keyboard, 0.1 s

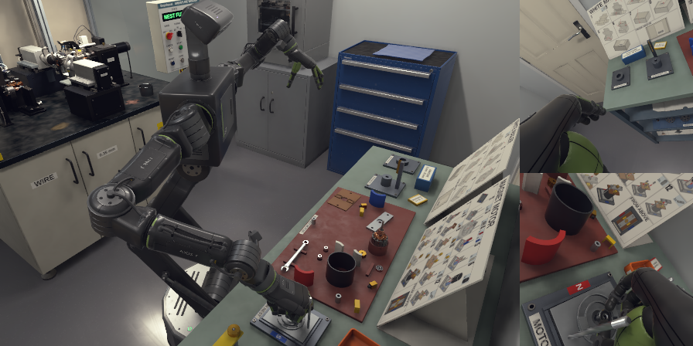R 63 743 548, -1 100 0, 100 1 -4, 5, tips 18 32 106, 18 60 108, 7 45 63, -10 43 56, -22 42 51. L 165 468 1375, 0 100 0, -99 0 15, 96, tips 15 12 123, 21 -106 124, 4 -106 125, -13 -107 122, -28 -104 102. Base. Camera 775, -1 53 85, 100 1 0

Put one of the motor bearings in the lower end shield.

R> x5 thumb -1 1 1 index 1 -1 -1
